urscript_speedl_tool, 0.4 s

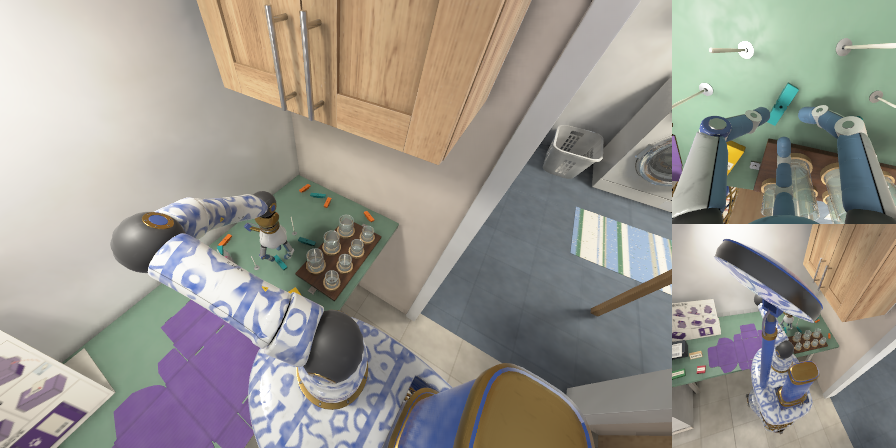R -204 750 490, 0 100 0, 75 0 66, 39, tips 0 -27 147, 24 14 147, -24 14 147. Base. Head -54 50. Camera 1593, 0 77 64, 100 0 0

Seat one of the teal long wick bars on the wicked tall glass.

speedl(in_tool([-0.002, -0.002, 0.033, 0.00, 0.00, 0.00]), a=5)
rq_move(184)
set_thumb([0.000, 0.000, 0.000])
set_index([0.000, 0.000, 0.000])
set_middle([0.000, 0.000, 0.000])
set_base([0.000, 0.000, 0.000])
set_head([0.00, 0.00])
